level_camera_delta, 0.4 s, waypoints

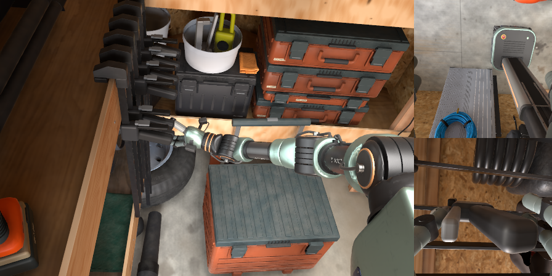R -69 933 787, -93 9 36, 15 98 14, 76, tips 0 -45 144, 12 48 147, -12 47 147. L 79 565 -232, 0 100 0, 1 0 100, 126, tips 0 75 145, 12 -74 147, -12 -74 147. Camera 1901, 6 77 63, 100 -8 0

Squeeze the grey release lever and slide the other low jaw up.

R480484500500500497502t500498502i500500500m500500500 L495501500500500499500
